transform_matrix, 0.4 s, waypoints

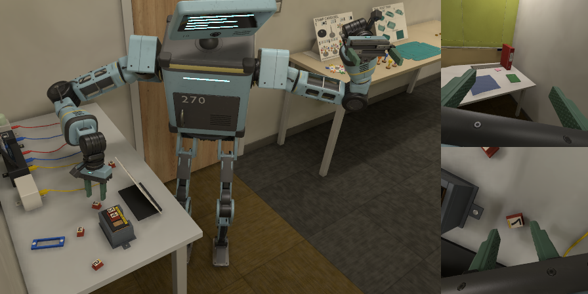R 438 -367 54, 17 -3 -98, -22 -98 -1, 46. L 393 499 613, 99 8 -7, 7 -100 -5, 110. Camera 1394 81 994, -81 -1 -58, -5 100 5
right matrix: 0.961 -0.218 0.173 0.438 -0.216 -0.976 -0.029 -0.367 0.175 -0.010 -0.985 0.054; gripper: 0.046
left matrix: 0.073 0.073 0.995 0.393 -0.048 -0.996 0.076 0.499 0.996 -0.053 -0.069 0.613; gripper: 0.110

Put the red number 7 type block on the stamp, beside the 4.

right matrix: 0.963 -0.211 0.169 0.445 -0.208 -0.978 -0.034 -0.370 0.172 -0.003 -0.985 0.021
left matrix: 0.073 0.073 0.995 0.393 -0.048 -0.996 0.077 0.499 0.996 -0.053 -0.069 0.612
